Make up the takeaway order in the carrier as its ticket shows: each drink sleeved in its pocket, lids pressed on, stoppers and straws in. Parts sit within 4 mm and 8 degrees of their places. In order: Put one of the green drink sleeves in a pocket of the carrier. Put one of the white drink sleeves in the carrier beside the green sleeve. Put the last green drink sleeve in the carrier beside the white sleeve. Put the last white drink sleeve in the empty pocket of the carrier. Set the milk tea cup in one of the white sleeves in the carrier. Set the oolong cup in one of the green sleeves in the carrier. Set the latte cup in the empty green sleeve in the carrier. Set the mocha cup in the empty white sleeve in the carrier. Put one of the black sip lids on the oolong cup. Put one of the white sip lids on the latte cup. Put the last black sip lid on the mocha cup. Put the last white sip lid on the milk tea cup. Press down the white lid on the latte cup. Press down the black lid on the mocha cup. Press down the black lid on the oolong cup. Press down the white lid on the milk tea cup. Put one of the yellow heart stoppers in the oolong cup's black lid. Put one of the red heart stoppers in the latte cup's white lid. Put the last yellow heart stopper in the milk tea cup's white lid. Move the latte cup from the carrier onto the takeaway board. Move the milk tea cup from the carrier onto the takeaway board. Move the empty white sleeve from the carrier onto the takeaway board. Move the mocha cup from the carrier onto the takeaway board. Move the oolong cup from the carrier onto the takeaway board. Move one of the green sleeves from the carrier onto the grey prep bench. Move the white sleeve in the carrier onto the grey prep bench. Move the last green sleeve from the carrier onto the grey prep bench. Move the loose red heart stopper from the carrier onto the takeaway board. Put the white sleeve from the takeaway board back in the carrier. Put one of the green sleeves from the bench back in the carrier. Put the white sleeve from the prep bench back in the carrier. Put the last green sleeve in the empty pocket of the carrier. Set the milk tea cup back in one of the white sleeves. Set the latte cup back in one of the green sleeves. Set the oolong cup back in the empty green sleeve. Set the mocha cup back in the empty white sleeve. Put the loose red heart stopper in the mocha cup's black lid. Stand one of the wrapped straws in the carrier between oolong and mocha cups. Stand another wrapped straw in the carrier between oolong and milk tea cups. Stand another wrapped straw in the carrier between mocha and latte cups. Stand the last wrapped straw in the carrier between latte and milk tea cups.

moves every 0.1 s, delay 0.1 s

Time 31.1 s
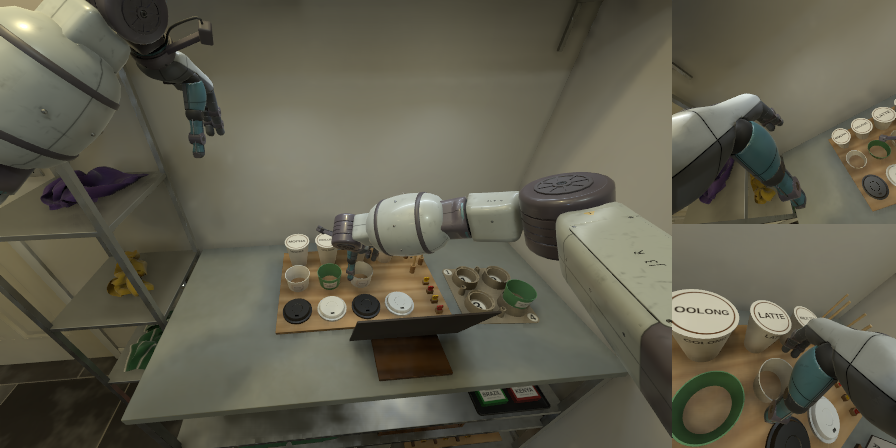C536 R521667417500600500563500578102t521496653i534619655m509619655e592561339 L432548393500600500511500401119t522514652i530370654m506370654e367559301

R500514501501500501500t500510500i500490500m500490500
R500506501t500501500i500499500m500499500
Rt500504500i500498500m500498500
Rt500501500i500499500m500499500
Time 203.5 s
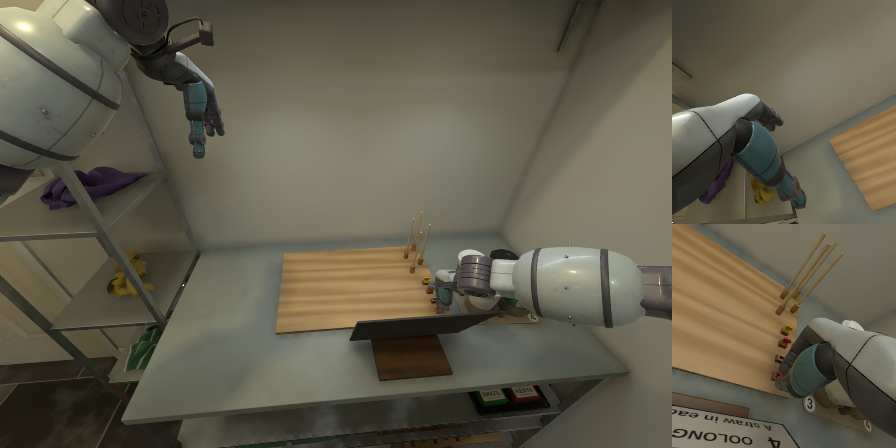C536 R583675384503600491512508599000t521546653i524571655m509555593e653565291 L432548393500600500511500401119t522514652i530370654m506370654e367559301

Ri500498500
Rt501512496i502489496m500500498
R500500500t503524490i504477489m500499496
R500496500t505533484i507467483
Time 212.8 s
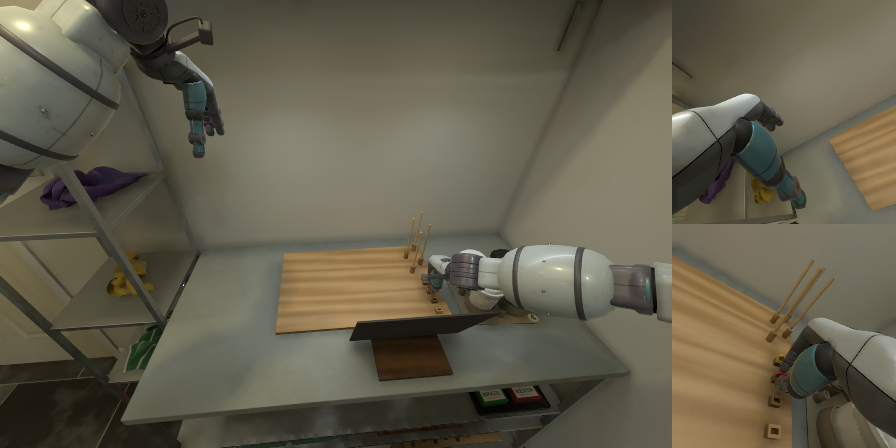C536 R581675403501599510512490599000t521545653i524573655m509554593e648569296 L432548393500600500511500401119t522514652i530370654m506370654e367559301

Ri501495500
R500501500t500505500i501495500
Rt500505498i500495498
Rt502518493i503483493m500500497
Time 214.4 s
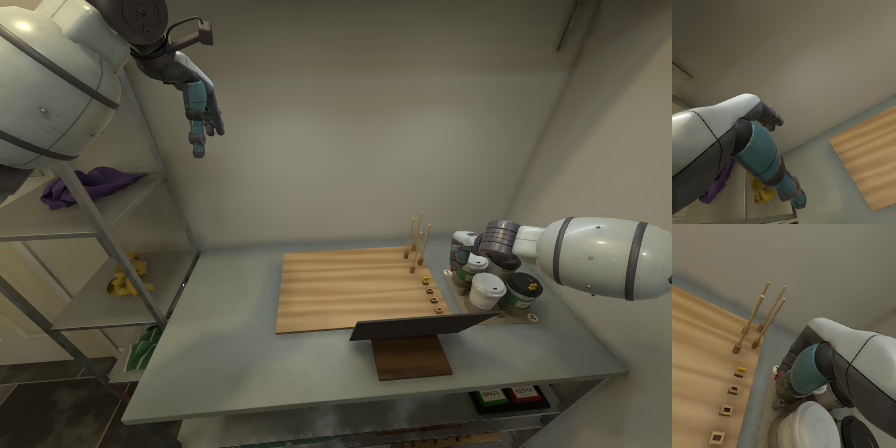C536 R599652407501600510512490599000t521551652i525568654m509555580e656559287 L432548393500600500511500401119t522514652i530370654m506370654e367559301

R540476509
R534484507
R528489506
R517500503
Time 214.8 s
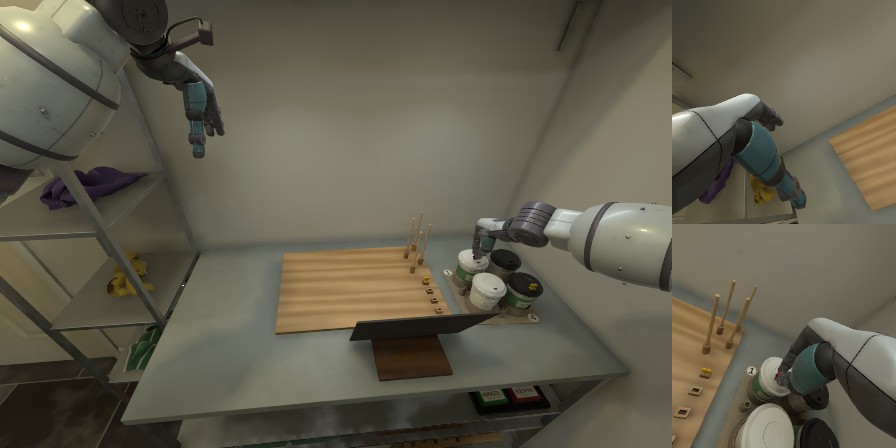C536 R615643410502600510512490599000t521551652i525568654m509555579e660554281 L432547393500600500511500401119t522514652i530370654m506370654e367559301

R509507502
hold
hold
hold
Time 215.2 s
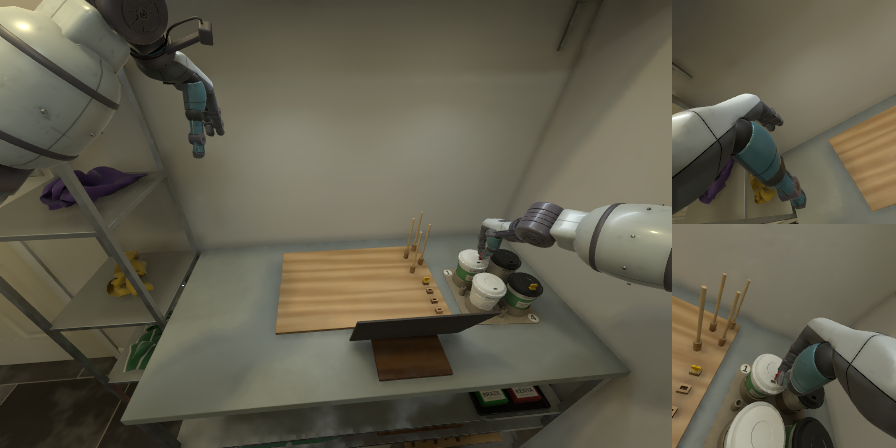C536 R619644410502600510512490599000t521551652i525568654m509555579e660555280 L432548393500600500511500401119t522514652i530370654m506370654e367559301

hold
hold
R500501500
Rt506531486m500501499
hold
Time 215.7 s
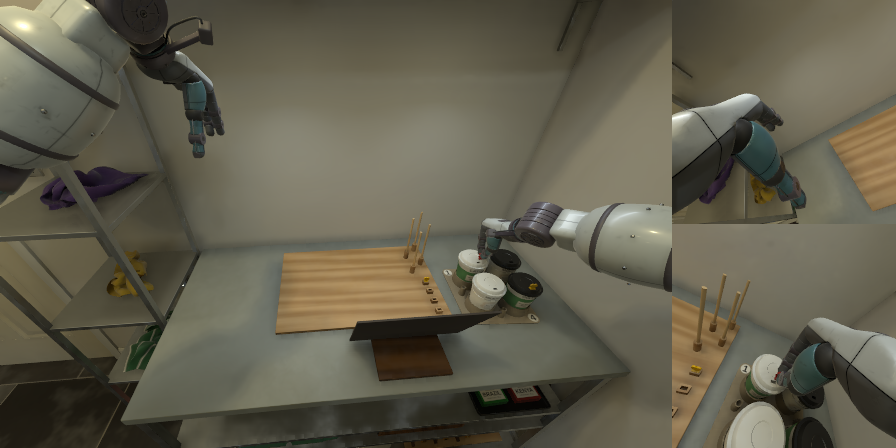C536 R619644411502600510512490599000t521551652i525568654m509555579e660555280 L432548393500600500511500401119t522514652i530370654m506370654e367559301

hold
R500503499
R500507499
R500508499
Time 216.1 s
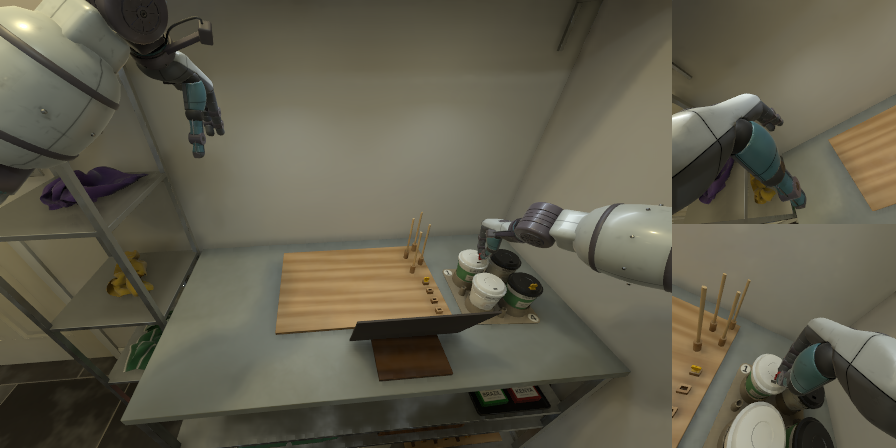C536 R619645410502600510512490599000t521551652i525568654m509556579e660555280 L432548393500600500511500401119t522514652i530370654m506370654e367559301

R500506500
R500505501
R500505500
R500505499
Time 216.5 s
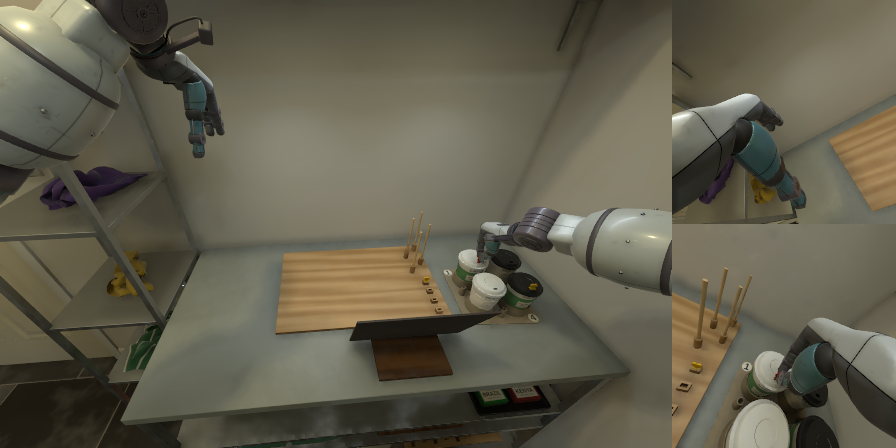C536 R619648410502600510512490599000t521551652i525568654m509556579e660556280 L432548393500600500511500401119t522514652i530370654m506370654e367559301

R500505499
hold
R500503500
hold
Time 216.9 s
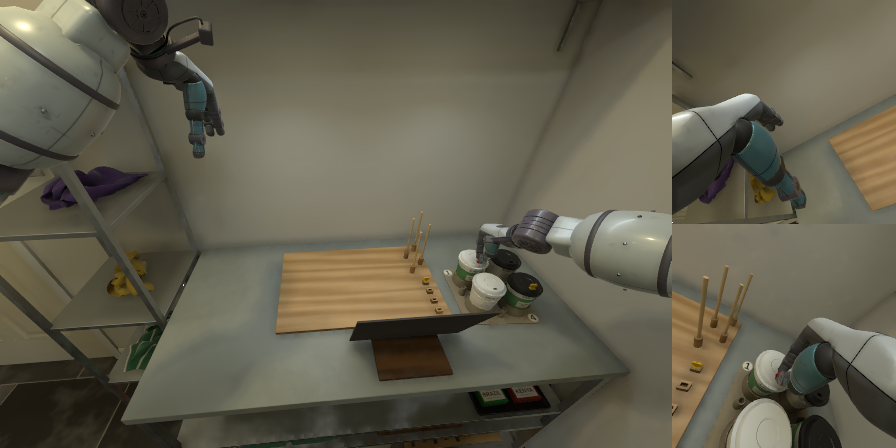C536 R619649411502599510512490599000t521551652i525568654m509556579e660556281 L432548393500600500511500401119t522514652i530370654m506370654e367559301

hold
R501506500
R501508500
R500510499t507530486
R500511499
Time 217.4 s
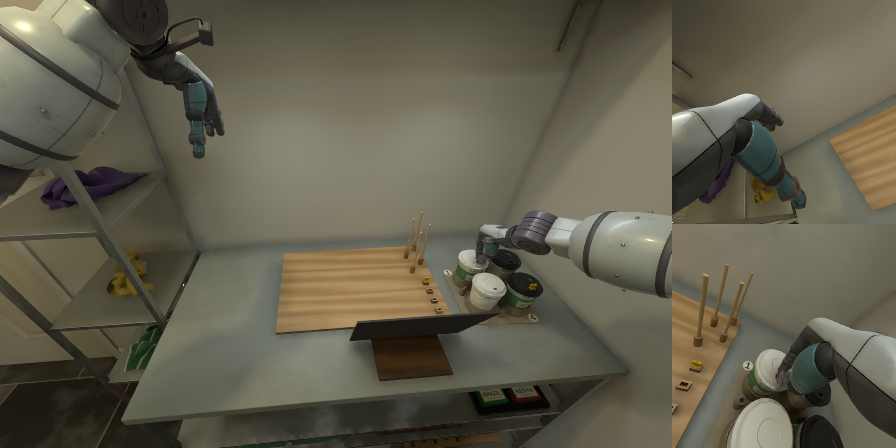C536 R619650411502599510512490599000t521551652i525568654m509556579e660557281 L432548393500600500511500401119t522514652i530370654m506370654e367559301

R501511500
R501512500
R501513500t504531485
R501512499
R501509499
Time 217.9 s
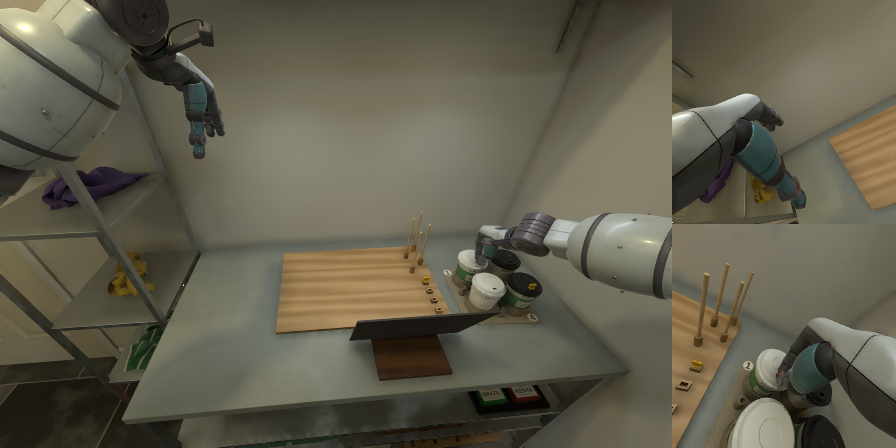C536 R619651411502599511512489599000t521551652i525568654m509556579e660557282 L432548393500600500511500401119t522514652i530370654m506370654e368559302

R501507500
R501504500e499497502
R501502500
R501502500
